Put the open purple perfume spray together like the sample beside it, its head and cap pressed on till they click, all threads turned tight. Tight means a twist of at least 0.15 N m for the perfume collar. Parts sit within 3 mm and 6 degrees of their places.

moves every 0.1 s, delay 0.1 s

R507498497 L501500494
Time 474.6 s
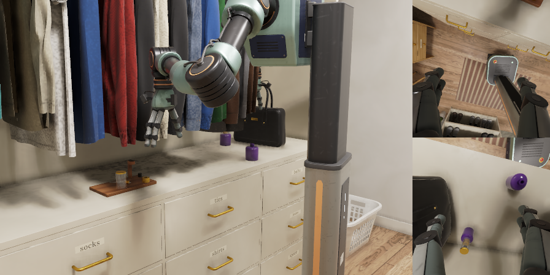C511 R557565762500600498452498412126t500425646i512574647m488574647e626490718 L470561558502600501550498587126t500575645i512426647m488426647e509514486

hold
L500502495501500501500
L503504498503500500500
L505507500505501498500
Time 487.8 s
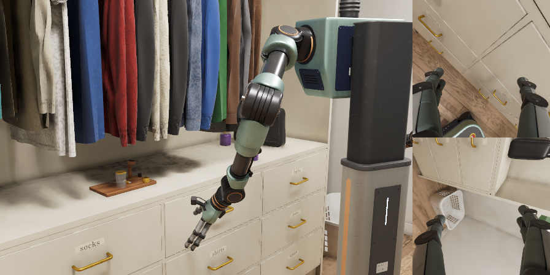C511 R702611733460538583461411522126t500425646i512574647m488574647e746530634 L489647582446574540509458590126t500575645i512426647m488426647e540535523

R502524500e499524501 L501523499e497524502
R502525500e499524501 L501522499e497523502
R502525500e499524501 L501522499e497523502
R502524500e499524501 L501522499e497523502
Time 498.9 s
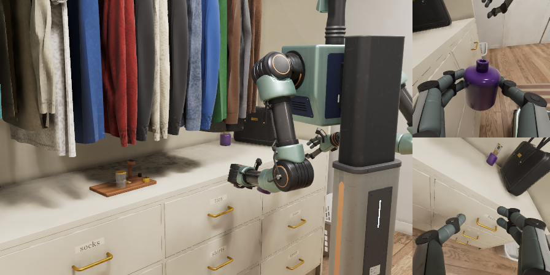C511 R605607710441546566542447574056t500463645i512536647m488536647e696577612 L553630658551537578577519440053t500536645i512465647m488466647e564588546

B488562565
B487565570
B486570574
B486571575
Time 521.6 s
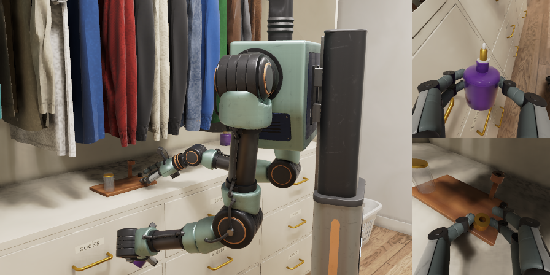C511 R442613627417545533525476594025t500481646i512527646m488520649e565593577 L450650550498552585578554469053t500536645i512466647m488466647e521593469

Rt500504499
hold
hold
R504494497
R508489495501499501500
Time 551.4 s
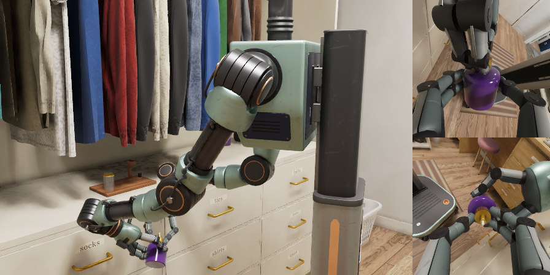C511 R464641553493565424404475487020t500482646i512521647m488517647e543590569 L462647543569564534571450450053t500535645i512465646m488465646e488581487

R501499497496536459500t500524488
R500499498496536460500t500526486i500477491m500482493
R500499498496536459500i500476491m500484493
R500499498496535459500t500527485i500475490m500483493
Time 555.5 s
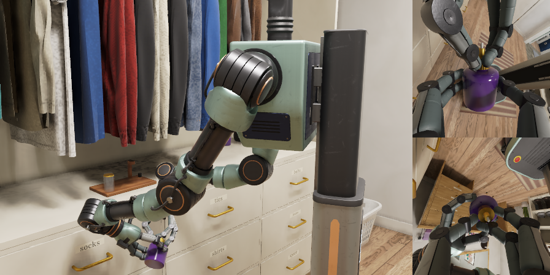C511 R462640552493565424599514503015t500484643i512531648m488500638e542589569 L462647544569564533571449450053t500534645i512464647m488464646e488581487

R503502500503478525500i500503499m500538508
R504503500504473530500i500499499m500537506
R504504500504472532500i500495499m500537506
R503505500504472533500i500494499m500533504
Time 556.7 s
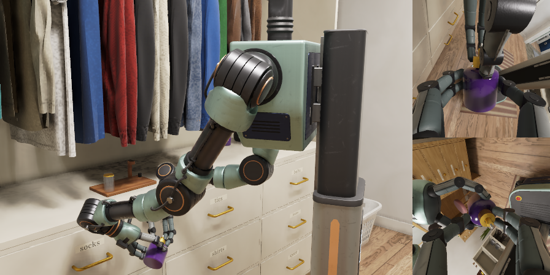C511 R463641552494565424552567553039t500472646i512527647m488529647e542589569 L462647543569563535571450450053t500534645i512464647m488464646e488581487

R501501499498501502500t500506498i500496499m500496499 L501500497508494494500
R501502499498502502500t500510497i500493498m500491498 L501500497510493493500
R500501499498502501500t500512496i500491498m500490498 L501500497509494494500
Rt500496501i500501501m500499501 L501500497506496497500
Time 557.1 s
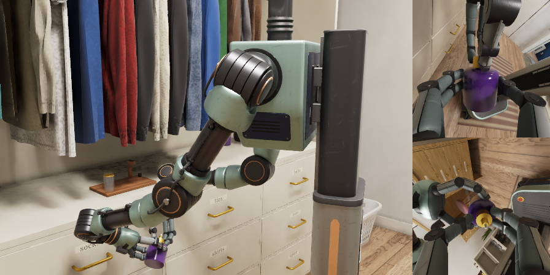C511 R463641552491562423552570550023t500481643i512521645m488523645e543590570 L462647543571552547570450450053t500534645i512464647m488464646e485581483

hold
Rt500491502m500503501
Rt500496501 L502499499500500500500
Rt500499500
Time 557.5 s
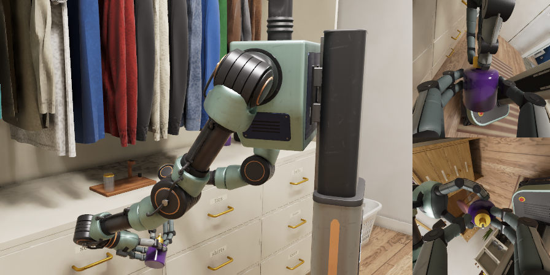C511 R463641552490562422552570549034t500473645i512524647m488525647e543590570 L462647543571551549571450450053t500534645i512464647m488464646e485581482

R501501498
L501499498
hold
Rt500504500i500496500m500496500
R501500498500501499500i500495500m500495500
R502500498499502498500t500504500i500495500
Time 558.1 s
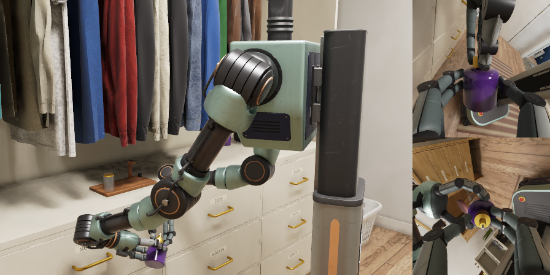C511 R463641552490562422552570549029t500476645i512522647m488523647e543590570 L462647543571551549571450450053t500534645i512464647m488464646e485581482

R502500498499503497500t500504500i500495500m500495500
R502500499499503497500t500504500i500495500m500495500
R501500499499503498500t500504500i500495500m500495500
R501500498499503497500t500499500i500499500m500499500
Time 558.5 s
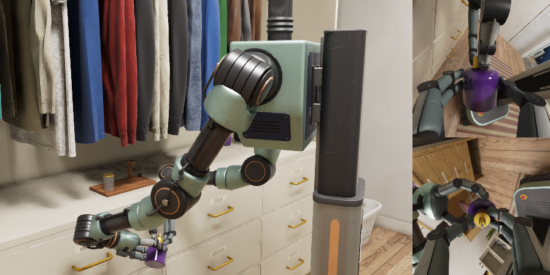C511 R463641552490561422557568546022t500480645i512518647m488519647e544590570 L462647543571551549571450450053t500534645i512464647m488464646e485581482

R501500498499506492500t500513495i500489496m500489496
R501500498499509488500t500527486i500479490m500478490
R501500498499507491500t500536478i500471485m500471485
Rt500534480
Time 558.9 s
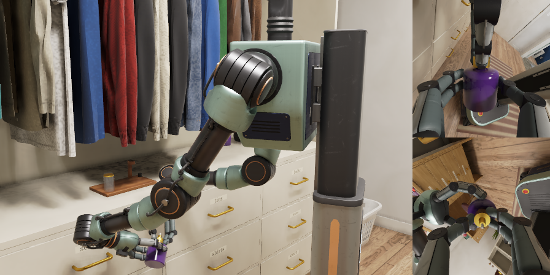C511 R463641552490561422569561539017t500482644i512516646m488518646e544590570 L462647543571550549570450450053t500534645i512464647m488465646e485581482

Rm500471486
Ri500473487
R501499499500501499500
R501500499499506493500
R501500499498511487500
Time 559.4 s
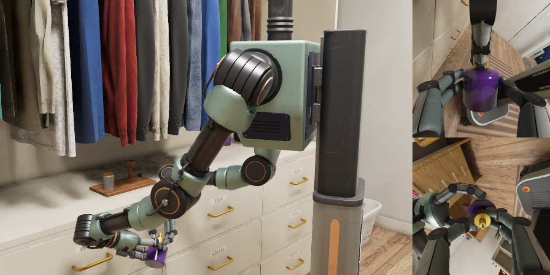C511 R463641552490562422572559537016t500483644i512515646m488518646e544590570 L462647543571551549570450450053t500535645i512464647m488465646e485581482

R501500499498509489500
hold
hold
R501499499t500526487i500480491m500477490
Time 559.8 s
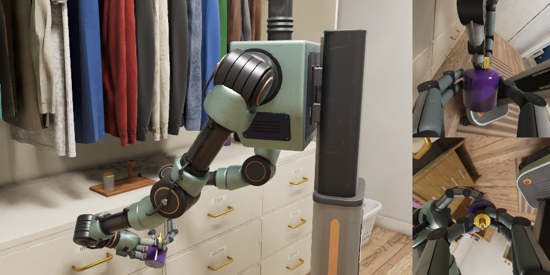C511 R463641552490561422580552530016t500483644i512514646m488518646e544590570 L462647543571550549570450449053t500535645i512464647m488465646e485581482

Rt500509497i500493498m500492498
R501498500t500499500i500501500m500501500
R501497501t500498500i500502500m500502500
R502493507t500497500i500503500m500503500
R504488514t500497499i500503499m500503499
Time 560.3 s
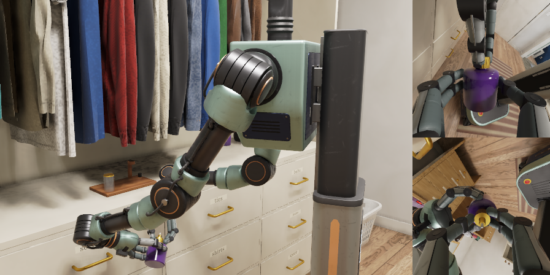C511 R463640553489561422580552530023t500479644i512519647m488521647e544590571 L462647543571551549571450450053t500534645i512464647m488464646e485581482

R505485518502502503500t500493500i500508499m500505500
R505484519505505508500t500495501i500508500
R507481521509509517500
R507475522513510525500i500502501
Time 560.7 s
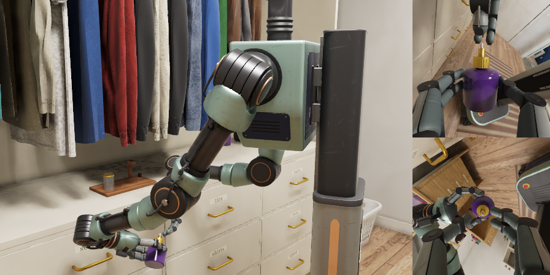C511 R464633562476564427575559528034t500474645i512525646m488525647e553592574 L462647543571551549571450450053t500534645i512464647m488464646e485581482

R506470528516508532500m500501500
R502466534519504535500t500499500
R497462542522500537500
R493461547524497537500
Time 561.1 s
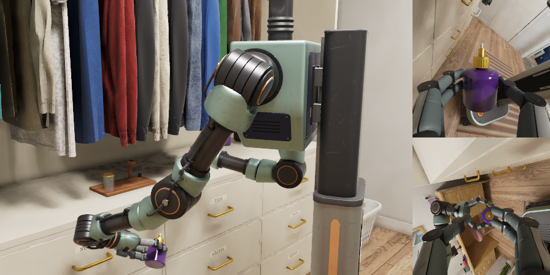C511 R464618577441560446543580542035t500473645i512526647m488526647e574592580 L462647543571551549571450450053t500534645i512464647m488464646e485581482

R490466549526498535500
R489473550527501533500
R488483552530505529500
R487493554533508524500
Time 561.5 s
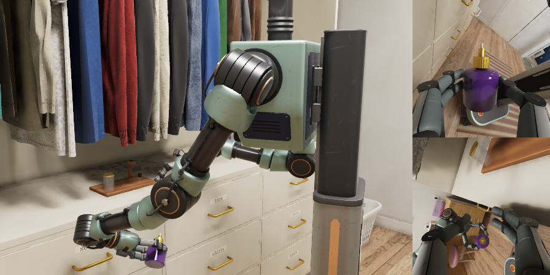C511 R459606599416543467507569572036t500473645i512526647m488526647e586587596 L462647543571551549571450450053t500534645i512464647m488464646e485581482

R486501552536511518500
R485504551539512513500
R484505550541511507500
R483506551542508502500
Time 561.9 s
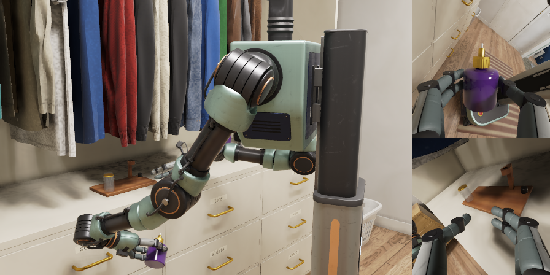C511 R452606622406534500508523597036t500473645i512526647m488526647e584587597 L462647543571551549571450450053t500534645i512464647m488464646e485581482

R480507548539506496500
R478508542535504492500
R479507529527503491500
R483506515517502491500
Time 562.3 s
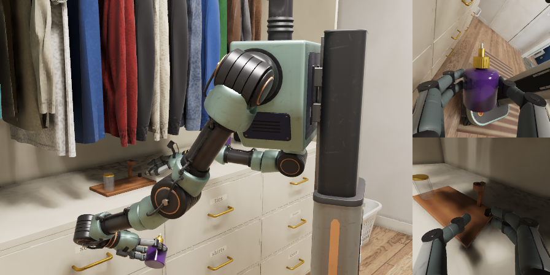C511 R443609640409534522513473595036t500473645i512526647m488526647e572589597 L462647543571551549571450450053t500534645i512464647m488464646e485581482

R491504504508501495500
R497502500503501498500
hold
R501499498
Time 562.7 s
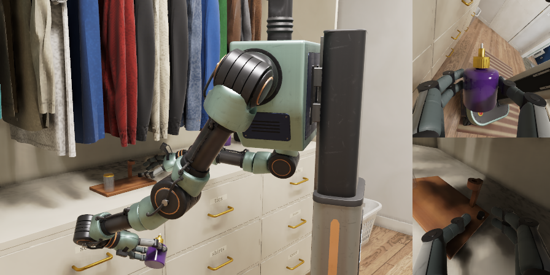C511 R441610641411537526513465593036t500473645i512526647m488526647e568590595 L462647543571551549571450450053t500534645i512464647m488464646e485581482

hold
hold
hold
hold
R496504500t500503500i500495500m500496500
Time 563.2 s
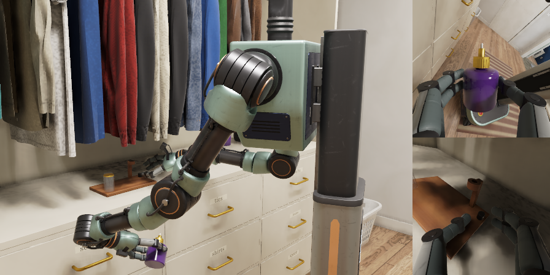C511 R441610641411537526513466593036t500473645i512526647m488526647e568590595 L462647543571551549571450450053t500534645i512464647m488464646e485581482

R490507502t500504500m500495500
R488506502t500504500
R489505501t500501500i500499500m500499500
R491504501t500504499i500496499m500497499
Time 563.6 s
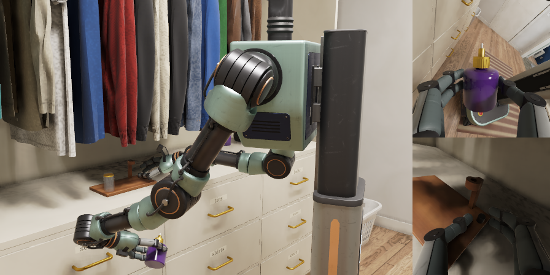C511 R436613642411537526513466593028t500476645i512521647m488521647e563590595 L462647543571551549571450450053t500534645i512464647m488464646e485581482

R492503501t500502500i500499500m500499500
R496502500t500503499i500496499m500497499
Rt500507498i500494498m500494498
Rt500499501i500501500m500500501
